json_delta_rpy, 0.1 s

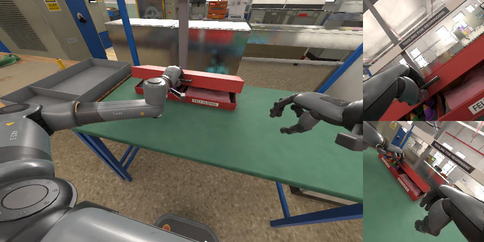R 441 -202 168, 29 10 -95, 89 35 31, 34, tips 17 22 123, 26 72 124, 6 72 124, -13 40 67. L 658 164 133, 68 -4 -73, -73 3 -68, 0, tips 17 -46 121, 25 -60 124, 6 -57 124, -14 -42 56. Base. Head 14 46. Camera 131 20 422, 67 17 -72, 25 -97 0

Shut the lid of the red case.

{"right": {"grip": 0.35}, "left": {"position": {"x": -2.7, "y": 0.4, "z": -6.6}, "rotation": {"roll": 0.2, "pitch": -0.2, "yaw": 0.1}}}
